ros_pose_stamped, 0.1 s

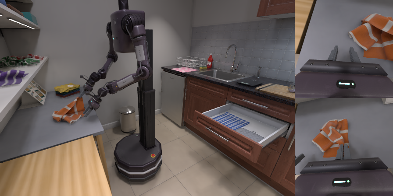R 448 -146 910, 71 2 -70, -2 -100 -5, 2. L 448 86 847, 71 -3 -71, -1 -100 3, 37. Base. Camera 486 1117 1356, -44 -81 -39, -87 49 -2
right_pose: {position: {x: 0.4479, y: -0.1456, z: 0.9096}, orientation: {x: -0.923, y: 0.019, z: -0.385, w: 0.018}}
right_gripper: {position: 0.0022}
left_pose: {position: {x: 0.4481, y: 0.0859, z: 0.8466}, orientation: {x: 0.924, y: 0.003, z: 0.382, w: 0.018}}
left_gripper: {position: 0.0369}
base: {forward: 0.0000, left: 0.0000, turn_left: 0.000}

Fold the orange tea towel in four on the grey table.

right_pose: {position: {x: 0.4461, y: -0.1724, z: 0.9089}, orientation: {x: -0.922, y: 0.021, z: -0.385, w: 0.022}}
right_gripper: {position: 0.0000}
left_pose: {position: {x: 0.4482, y: 0.0628, z: 0.8440}, orientation: {x: 0.924, y: 0.003, z: 0.382, w: 0.018}}
base: {forward: 0.0001, left: -0.0002, turn_left: 0.000}
